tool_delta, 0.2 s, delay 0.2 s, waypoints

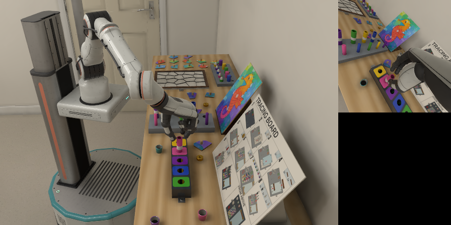R 23 648 915, 3 100 4, 86 -5 50, 29, tips 21 41 176, 34 91 178, 9 92 178, -14 57 93, -30 56 83. Base. Camera 766, -1 52 86, 100 2 0

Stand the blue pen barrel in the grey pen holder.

R543543467501498500501t499501500i500500500m500500500r500500500l500500502 B499501500
